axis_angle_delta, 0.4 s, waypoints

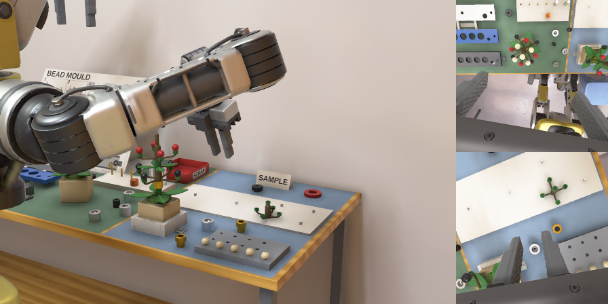R 509 -90 173, 35 1 -94, 9 -100 2, 26. L 400 280 442, 0 0 -100, 0 -100 0, 110. Base. Camera -400 -930 527, 71 65 -28, 67 -74 0

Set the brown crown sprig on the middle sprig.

right position: 7.8 -4.5 -4.5; rotation: 0.11 -0.93 -0.35 15.4
left position: 0.0 0.0 0.0
base: 0.0 0.0 0.0
